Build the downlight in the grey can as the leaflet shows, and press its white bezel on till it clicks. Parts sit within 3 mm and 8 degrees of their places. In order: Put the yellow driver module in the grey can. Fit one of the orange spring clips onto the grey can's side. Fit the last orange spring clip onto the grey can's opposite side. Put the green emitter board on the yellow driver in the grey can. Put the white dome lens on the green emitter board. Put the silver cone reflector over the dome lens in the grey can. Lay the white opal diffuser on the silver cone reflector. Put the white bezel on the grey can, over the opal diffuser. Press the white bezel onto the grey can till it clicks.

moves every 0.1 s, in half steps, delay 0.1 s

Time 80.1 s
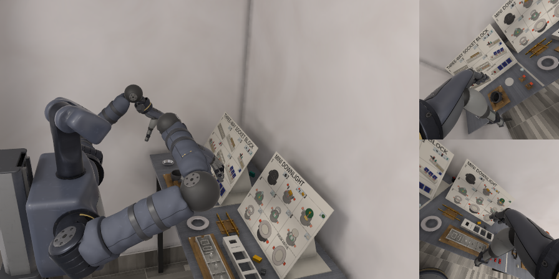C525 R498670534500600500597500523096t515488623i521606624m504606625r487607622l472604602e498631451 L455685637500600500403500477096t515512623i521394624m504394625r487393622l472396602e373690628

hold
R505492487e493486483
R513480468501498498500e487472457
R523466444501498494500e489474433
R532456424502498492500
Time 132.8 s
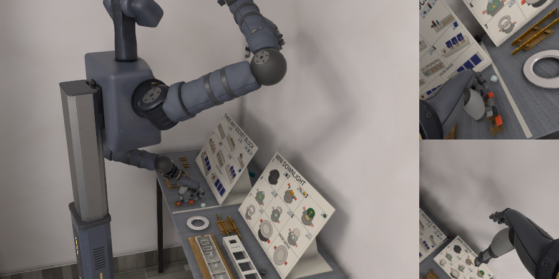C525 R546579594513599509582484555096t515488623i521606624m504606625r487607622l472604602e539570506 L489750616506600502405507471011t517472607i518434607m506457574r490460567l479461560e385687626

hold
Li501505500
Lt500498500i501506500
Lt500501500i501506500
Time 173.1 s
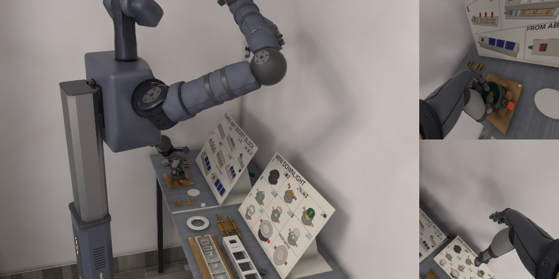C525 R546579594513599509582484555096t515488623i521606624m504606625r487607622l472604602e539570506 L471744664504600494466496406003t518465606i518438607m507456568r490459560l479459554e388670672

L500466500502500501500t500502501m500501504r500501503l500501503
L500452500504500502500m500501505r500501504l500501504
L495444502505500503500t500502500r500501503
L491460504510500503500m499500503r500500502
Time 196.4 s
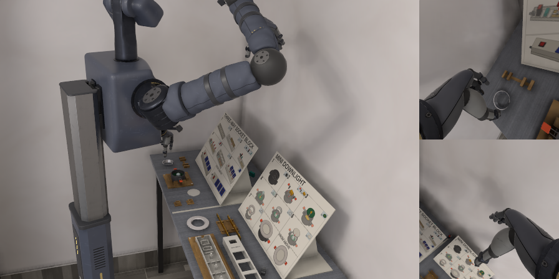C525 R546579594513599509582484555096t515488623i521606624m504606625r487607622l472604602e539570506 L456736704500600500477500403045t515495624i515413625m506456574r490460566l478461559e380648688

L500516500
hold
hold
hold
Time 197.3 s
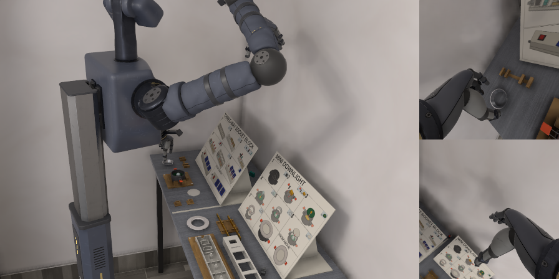C525 R546579594513599509582484555096t515488623i521606624m504606625r487607622l472604602e539571506 L456741704500600500477500403045t515495624i515412625m506456574r490460566l478461559e381650687

L500536500502500501500
L499534497
L500526500
L500516500
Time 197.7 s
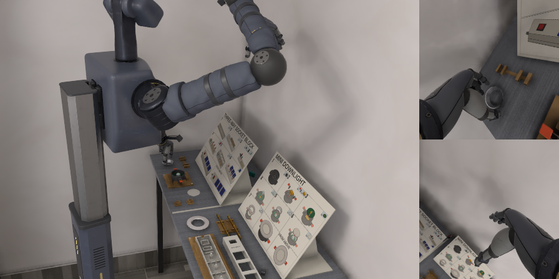C525 R546579594513599509582484555096t515488623i521606624m504606625r487607622l472604602e539570506 L456747704500600500477500403045t515495624i515412625m506456574r490460566l478461559e382654685

L500508500
hold
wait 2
Lt500496500i500506500
hold
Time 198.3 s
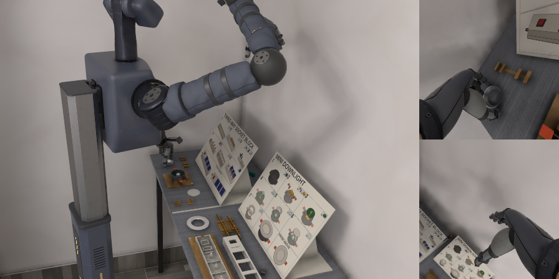C525 R546579594513599509582484555096t515488623i521606624m504606625r487607622l472604602e539570506 L456749704500600500477500403045t515495624i515413625m506456574r490460566l478461559e383656684

Lt500496500
Lt500496500i500505500
Li500505500
Lt500496500i500505500
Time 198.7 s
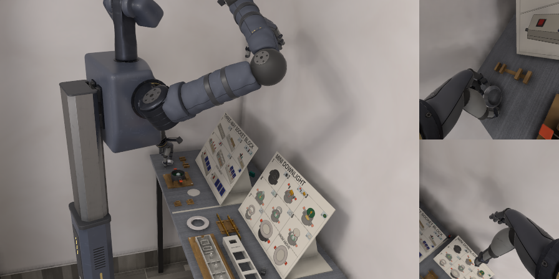C525 R546579594513599509582484555096t515488623i521606624m504606625r487607622l472604602e539570506 L456749704500600500477500403037t515490624i515420625m506456574r490460566l478461559e383656684

Lt500499500i500501500
Lt500496500i500503500m500500498r500500498l500500499
Lm500500497r500500497l501500497
L500496500i500505500m500500497
L500490500t500496500m500500497r500500497
L500480500m500500497r500499498l500499498
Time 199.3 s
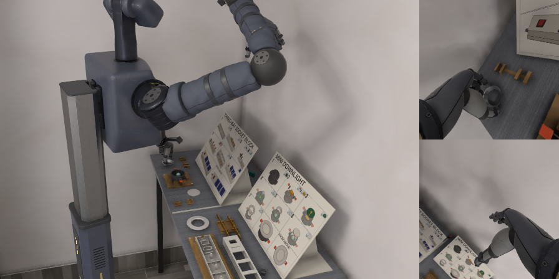C525 R546579594513599509582484555096t515488623i521606624m504606625r487607622l472604602e539570506 L456748704500600500477500403035t515489625i515422626m506456571r491460563l479461557e382655685

L500476500
L500476500r499499499
L500480500
L500482500
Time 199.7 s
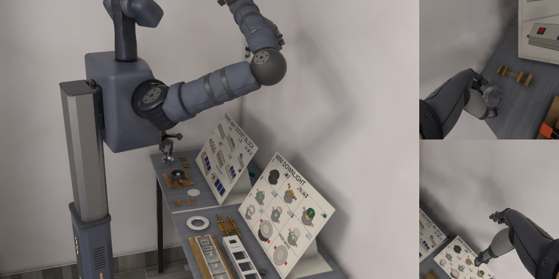C525 R546579594513599509582484555096t515488623i521606624m504606625r487607622l472604602e539570506 L456743704500600500477500403035t515489625i515422626m506456569r490459561l479460555e381652686

L499486502
L500492500
hold
hold
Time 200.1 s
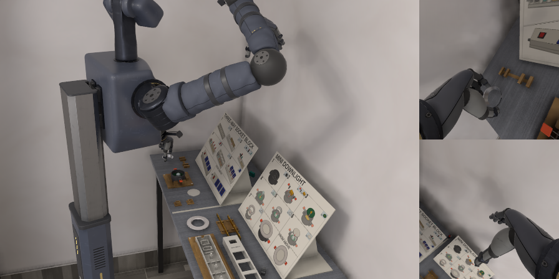C525 R546579594513599509582484555096t515488623i521606624m504606625r487607622l472604602e539570506 L456741704500600500477500403035t515489625i515422626m506456569r490459561l479460555e381651687

hold
L501478498500502500500
L503456490500504500500
L515454460500510500500
L524466429500518500500e504498502
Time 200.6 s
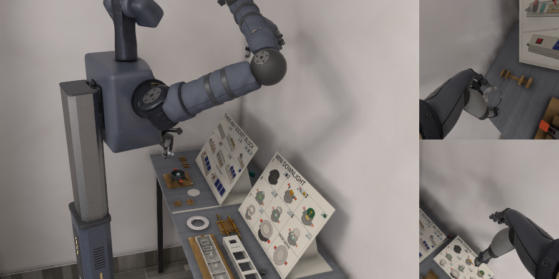C525 R546579594513599509582484555096t515488623i521606624m504606625r487607622l472604602e539570506 L456735703500600501475501403035t515489625i515422626m506456569r490459561l479460555e380649688

L532480411500524500500
L534490407501526498500
L533498404500526500500
L533500409500526500500
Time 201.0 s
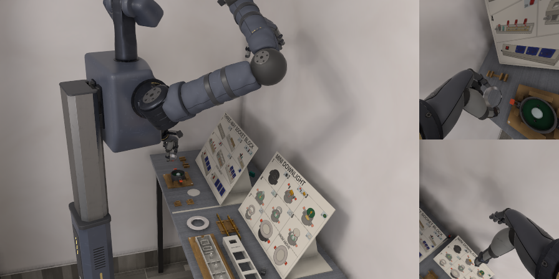C525 R546579594513599509582484555096t515488623i521606624m504606625r487607622l472604602e539570506 L464731681500600501457501410035t515489625i515422626m506456569r490459561l479460555e382654685

L530500423498522499500
L521502441498516499500
L513502464501510498500
L505502482e507506499
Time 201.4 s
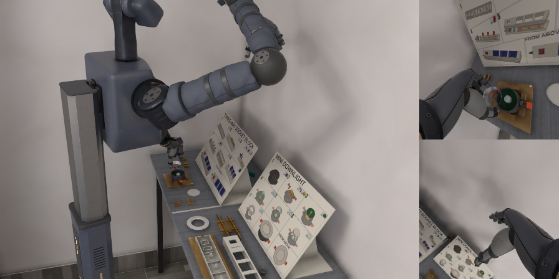C525 R546579594513599509582484555096t515488623i521606624m504606625r487607622l472604602e539570506 L468732669501600501446501416035t515489625i515422626m506456569r490459561l479460555e384659682

L501502494498502499500
hold
L502500501
hold
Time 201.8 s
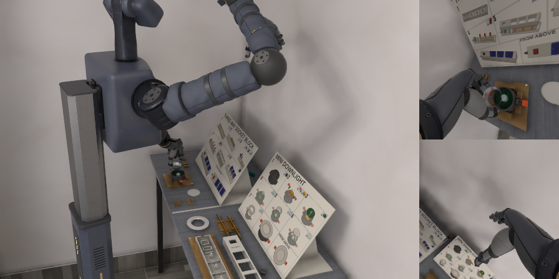C525 R546579594513599509582484555096t515488623i521606624m504606625r487607622l472604602e539570506 L469732667501600500445501417035t515489625i515422626m506456569r490459561l479460555e385660682

hold
hold
L510514490502500501500
L518526480501500503500
L514528483
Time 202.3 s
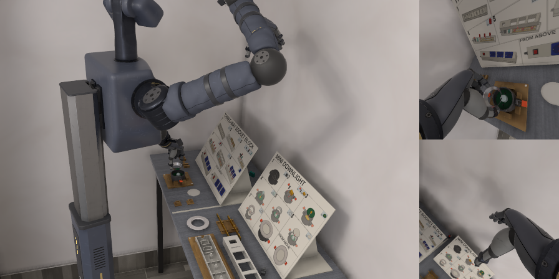C525 R546579594513599509582484555096t515488623i521606624m504606625r487607622l472604602e539570506 L470734666501600501445501417035t515489625i515422626m506456569r490459561l479460555e387663680

L506522494
L500518500
L499514502
hold
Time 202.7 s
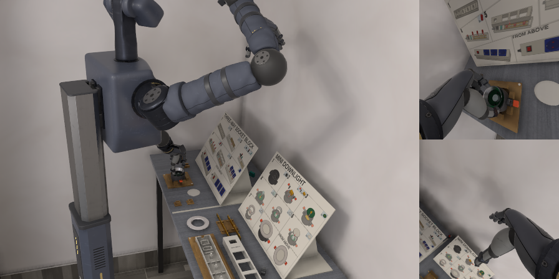C525 R546579594513599509582484555096t515488623i521606624m504606625r487607622l472604602e539570506 L472738665500600501445501417035t515489625i515422626m506456569r490459561l479460555e388665678

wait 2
Li500503500
Lt500499500i500501500
Lt500501500i500499500
Lt500503500i500498500
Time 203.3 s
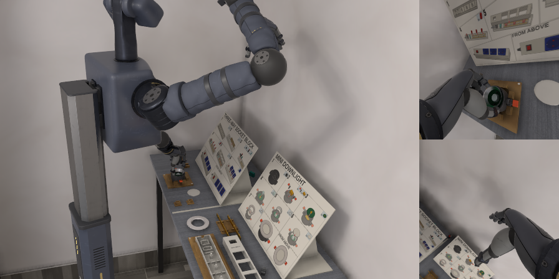C525 R546579594513599509582484555096t515488623i521606624m504606625r487607622l472604602e539570506 L472739665500600501445501417035t515489625i515421626m506456569r490459561l479460555e388665678

Lt500504500i500497500
Lt500505500i500496500
Lt500502500i500494500m500500503r500500502l500500502
Lt501500500m500500504r500501503l500501503
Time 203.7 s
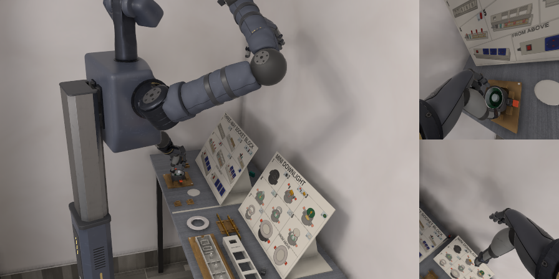C525 R546579594513599509582484555096t515488623i521606624m504606625r487607622l472604602e539570506 L472739665500600501445501417043t514494625i515416626m506456569r490459561l479460556e388665678

Lm500500504
L498496499t500499500m500500503r500500502l501501502
L498490499r500500502
L500480500l500500501
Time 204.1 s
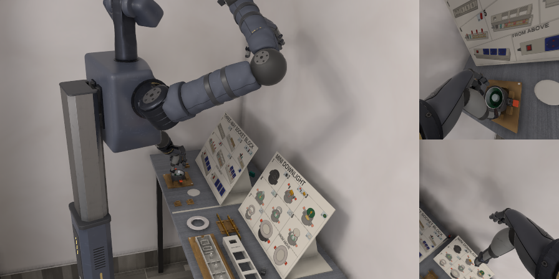C525 R546579594513599509582484555096t515488623i521606624m504606625r487607622l472604602e539570506 L471738665500600501445501417043t515493625i515414626m506457574r490460565l479461559e388665678

L500470500l500500501
L494468503503500499500
L486474506504500497500
L484486505504500497500
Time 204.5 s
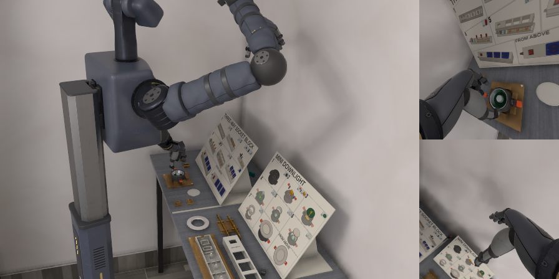C525 R546579594513599509582484555096t515488623i521606624m504606625r487607622l472604602e539570506 L470732665501600502445502417043t515493625i515414626m506457574r490460566l478461560e386663680

L489494503
L496500500
hold
hold
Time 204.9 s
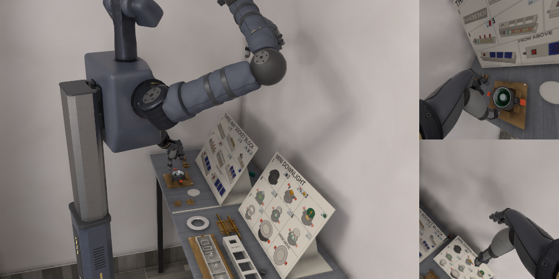C525 R546579594513599509582484555096t515488623i521606624m504606625r487607622l472604602e539570506 L469731666502600503445503417043t515493625i515414626m506457574r490460566l478461560e385662680

L498500499
hold
hold
hold
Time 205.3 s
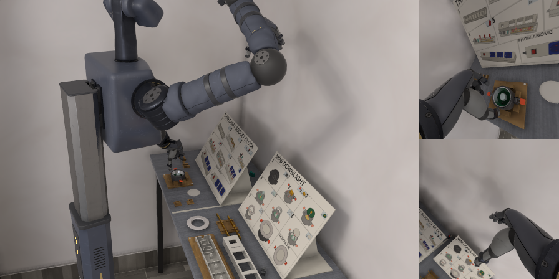C525 R546579594513599509582484555096t515488623i521606624m504606625r487607622l472604602e539570506 L468731666501600503445503417043t515493625i515414626m506457574r490460566l478461560e385662680

hold
Li500499500
Lt500504500i500494500
Lt500511500i500487500
Lt500517499i500484498
Lt500515498i500488497
hold
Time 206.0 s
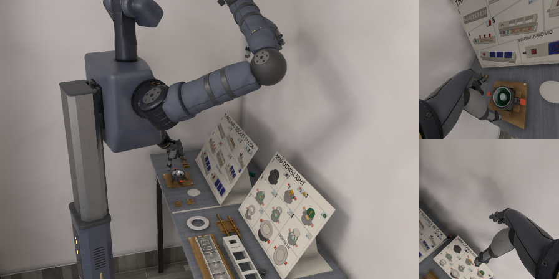C525 R546579594513599509582484555096t515488623i521606624m504606625r487607622l472604602e539570506 L468731666501600503445503417060t515504625i515400625m506457574r490460566l478461560e385662680

hold
hold
hold
L504500497t500498501i500499500
L515500485500498500500t500486501i500508500
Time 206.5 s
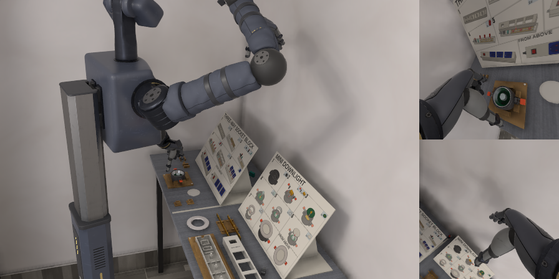C525 R546579594513599509582484555096t515488623i521606624m504606625r487607622l472604602e539570506 L469731666501600503445503417069t515512623i515399625m506457574r490460566l478461560e385662680

L527500471500496500500t500484500i500511500
L542500452499496502500t500487498i500511497e545544472
L553498440497494501500t500491493i500510489e558552463
L559498436497494501500i500505492e563554454
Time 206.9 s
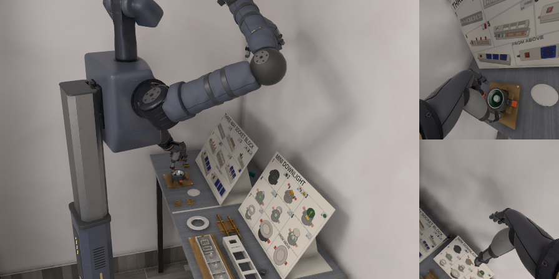C525 R546579594513599509582484555096t515488623i521606624m504606625r487607622l472604602e539570506 L475731658501600502447502415046t515495623i515412624m506457574r490460566l478461560e394671674

L557502435497494501500t500497495i500503493e564552448
L557506435499494502500t500498497i500499500e566546445
L554512438499494502500t500495498i500504499m500500499r500500499l501500499e563540445
L539524457498496499500t500498496i500501498m500500501r500500501l501500500e544526460
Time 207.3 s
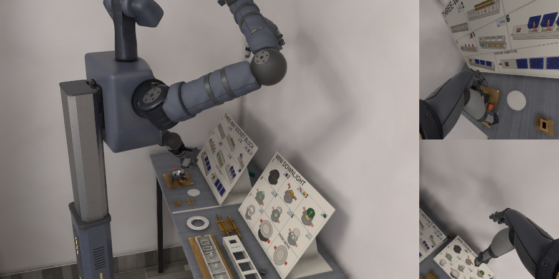C525 R546579594513599509582484555096t515488623i521606624m504606625r487607622l472604602e539570506 L487732644500600501451501413039t515490616i515416616m506457574r490460566l478461560e407681663

L521532477t500498499i500503499m500500499r500499500
L506528492500498500500t501496499i501504499m500500497r500499498l500499498
L501516498t500501499i500499500m500500501r500500501l500500501
Lm500500502r500501501l500500501
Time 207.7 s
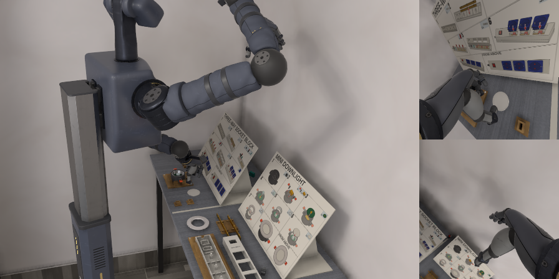C525 R546579594513599509582484555096t515488623i521606624m504606625r487607622l472604602e539570506 L492738640500600500453500412034t515487614i515420615m506456573r490459565l479461559e410683659

L498502499m500500502
hold
L500500500
hold
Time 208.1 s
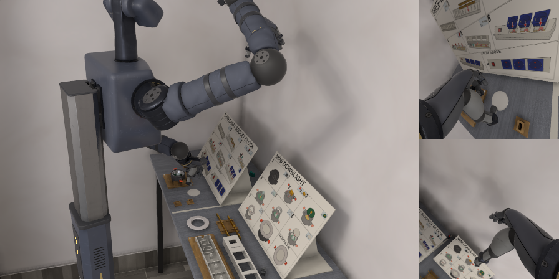C525 R546579594513599509582484555096t515488623i521606624m504606625r487607622l472604602e539570506 L492738640500600500453500412037t515489613i515418614m506457574r490460566l479461560e410683659

hold
L498510499
L496522498
L494534499
L496540500498502499500
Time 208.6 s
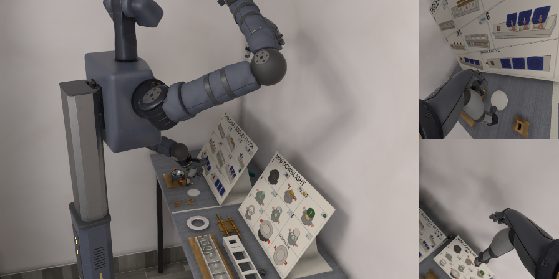C525 R546579594513599509582484555096t515488623i521606624m504606625r487607622l472604602e539570506 L491741640500600500453500412037t515489613i515418614m506457574r490460566l479461560e410683658

L497544501
L498544499
L498538499
L500528500e506502497
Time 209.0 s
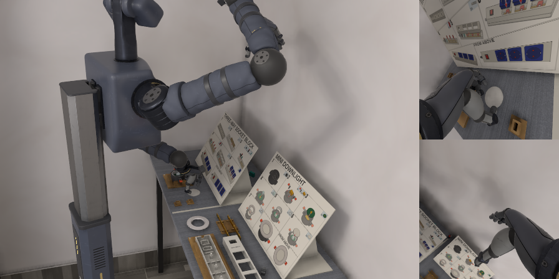C525 R546579594513599509582484555096t515488623i521606624m504606625r487607622l472604602e539570506 L491751639500600500452500412037t515489613i515418615m506457574r490460566l479461560e409684656

L500516500e507500499
L498514499
hold
Li501499501
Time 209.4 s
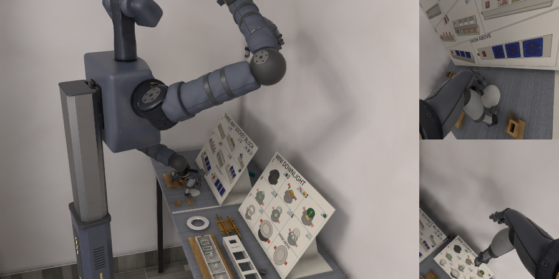C525 R545579594513599509582484555096t515488623i521606624m504606625r487607622l472604602e539570506 L491752639501600500452500412037t514489612i514418614m506457574r490460566l479461560e410684656

Lt502500501
hold
Lt502496496i501504494
Lt502494495i501505494
Lt502495495i501505495
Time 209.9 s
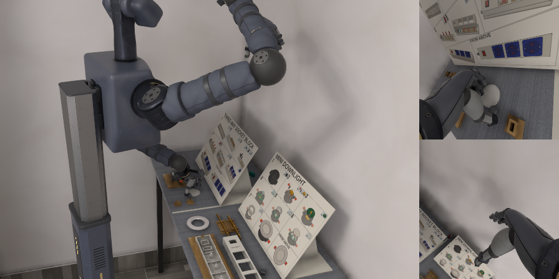C525 R546579594513599509582484555096t515488623i521606624m504606625r487607622l472604602e539570506 L490754639500600499452500412032t515486609i516421609m506457574r490460566l479461560e410684656

Lt500501501i500500501
Lt499499502i500504501m500500499r500500499l500500499
Lt499497502i500505501m500500497r500500497l501500497
hold
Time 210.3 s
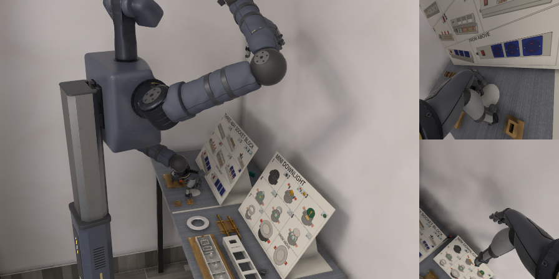C525 R546579594513599509582484555096t515488623i521606624m504606625r487607622l472604602e539570506 L491753639501600500452500412032t516485609i515421609m506457573r490460565l479461559e410684656

Lt500496499i501505498m500500497r500500497l501500497
Lm500500497r500500497l500500497
hold
Lt500496500m500500497r500499497l500499498
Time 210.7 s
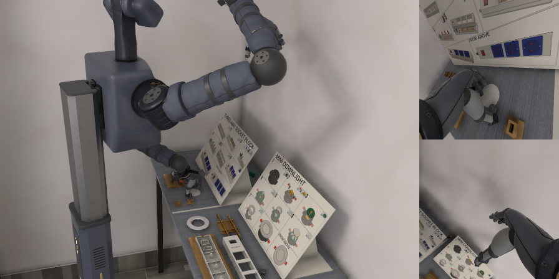C525 R546579594513599509582484555096t515488623i521606624m504606625r487607622l472604602e539570506 L491754639501600499452500412032t516486608i516421608m506456569r490460561l479461555e410684656

L498494499
L498486499t500495500i501506499m500500497r500499498l500499498
L499478502
L499472502t500494499m500500497r500499498l500499498
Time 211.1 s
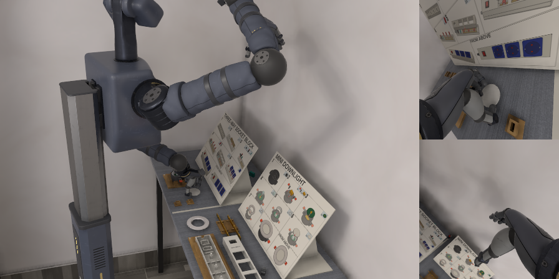C525 R546579594513599509582484555096t515488623i521606624m504606625r487607622l472604602e539570506 L491751639500600500452500412032t516486609i516421608m506456566r490459559l478460553e409684656

L500460500
L500452500
L500458500m500499498r499499498l500499499
L500474500e504496509
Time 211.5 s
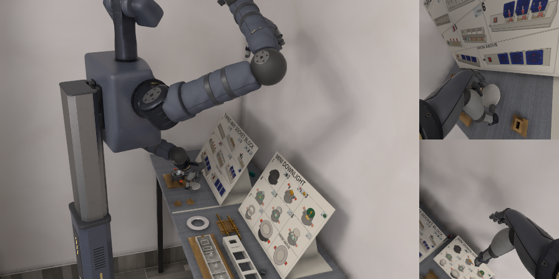C525 R546579594513599509582484555096t515488623i521606624m504606625r487607622l472604602e539570506 L490742639500600500452500412032t516486609i516421608m506456564r490458557l478459552e409683658

L500488500
hold
hold
hold
L499478502
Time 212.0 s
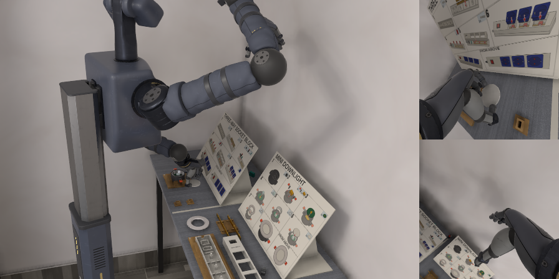C525 R546579594513599509582484555096t515488623i521606624m504606625r487607622l472604602e539570506 L490741639500600500452500412033t516486609i516421608m506455563r490458556l478458551e409683659

L494458508500502500500
L475454534497510496500
L454466560495520493500e432446577
L442480578493526492500e415424591
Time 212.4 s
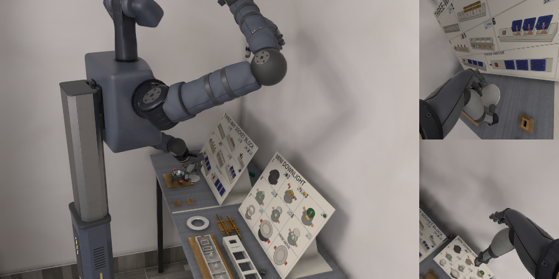C525 R546579594513599509582484555096t515488623i521606624m504606625r487607622l472604602e539570506 L489734642501600499450500414033t516486609i516421608m506455563r490458556l478458551e406680663

L438492582492526494500e413410585
L438500582492526494500e419400575
L442502578492526494500e429396564
L453508563494522494500e449414545
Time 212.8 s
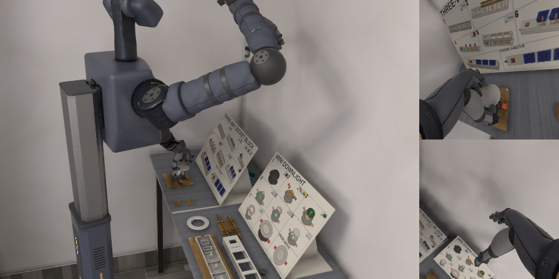C525 R546579595513599509582484555096t515488623i521606624m504606625r487607622l472604602e539570506 L476732659506600493434499425033t516486609i516421608m506455563r490458556l478458551e388662681

L466512546496516495500
L481514524496508498500
L494512508
L502508501
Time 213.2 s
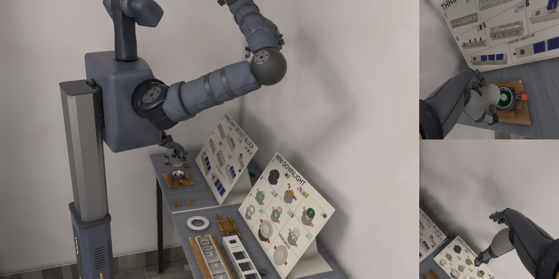C525 R546579594513599509582484555096t515488623i521606624m504606625r487607622l472604602e539570506 L468734669508599489425498433033t516486609i516421608m506455563r490458556l478458551e380649688

hold
L500500500
hold
Lt501494499i500505499r500499500
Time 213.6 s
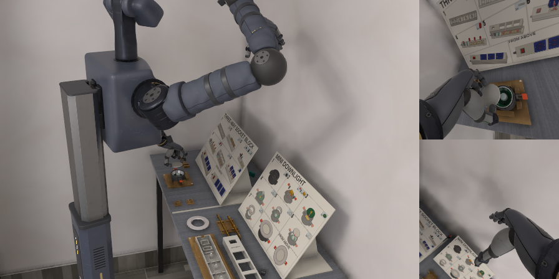C525 R546579594513599509582484555096t515488623i521606624m504606625r487607622l472604602e539570506 L468735670508599489426498433033t516486609i516421608m506455563r490458556l478458551e380649687

hold
hold
L508506486496502498500
L514514474493502496500
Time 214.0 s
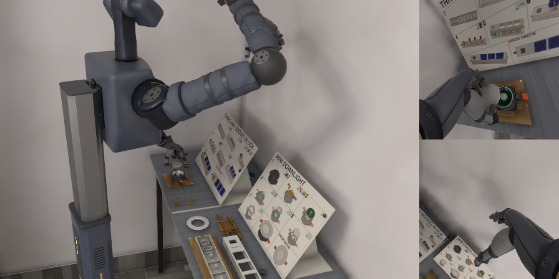C525 R546579594513599509582484555096t515488623i521606624m504606625r487607622l472604602e539570506 L469735669508599489426498433032t516486609i516421608m506455563r490457556l478458551e380649687

L515524472493500496500
L510528481493500496500
L504524488
L500516496
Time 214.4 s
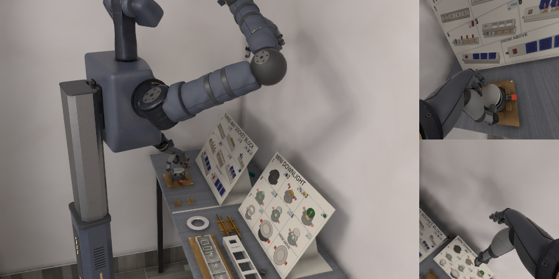C525 R546579594513599509582484555096t515488623i521606624m504606625r487607622l472604602e539570506 L471740664510598483425497434032t516486609i516421608m506455563r490457556l478458551e382655684

L500512500
L500510500
L499506502504500502500
L498502504507500504500
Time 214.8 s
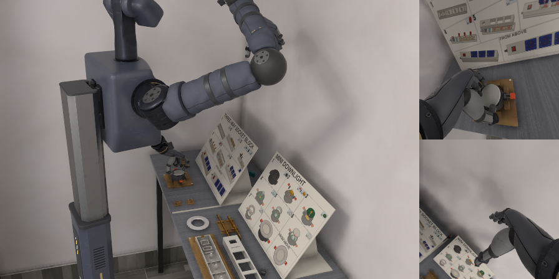C525 R546579594513599509582484555096t515488623i521606624m504606625r487607622l472604602e539570506 L471742664510598483425497434032t516486609i516421608m506455563r490457556l478458551e382656684

L498500504
hold
hold
L500498500t500497499i500502499
L500496500t500501500i500501500
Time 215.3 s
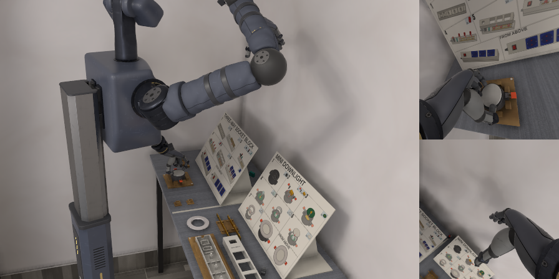C525 R546579594513599509582484555096t515488623i521606624m504606625r487607622l472604602e539570506 L471743664509599486425497434032t516485609i516421608m506455563r490457556l478458551e382656683

L500492500t500502502i500498502
L500488500t499503505i499497505
L500476500i499496506m500501503r500501502l500501501
L500464500502500501500t500502503m500501506r500502504l501502505
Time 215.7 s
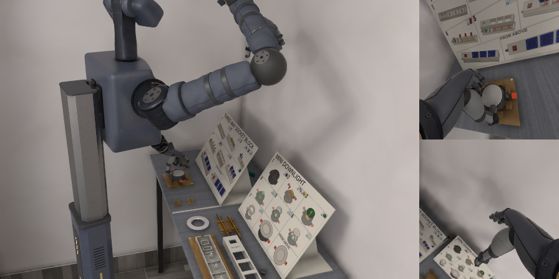C525 R546579594513599509582484555096t515488623i521606624m504606625r487607622l472604602e539570506 L471741664509599486425497434036t516488612i515419612m506455563r490457556l478458551e382655684

L496456503509500505500t500501501i500499502r500501503l500501503
L493456505517498507500m500500506r500501506l501502505
L494472503519498508500m500500506l501501504
L494490503519500508500r500501505e510508498
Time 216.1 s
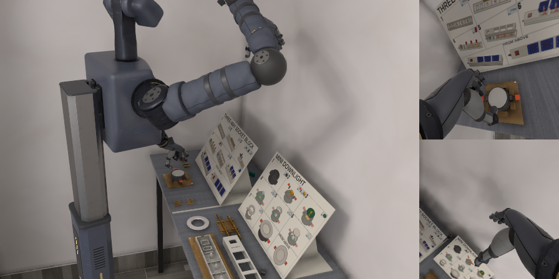C525 R546579594513599509582484555096t515488623i521606624m504606625r487607622l472604602e539570506 L470733665506600492425500433037t516489614i515417615m506457569r490459561l478460555e381653686

L496500503513500505500r500500502
Lm500500501r500500502l500500501
L500502500502500501500l500500501
hold
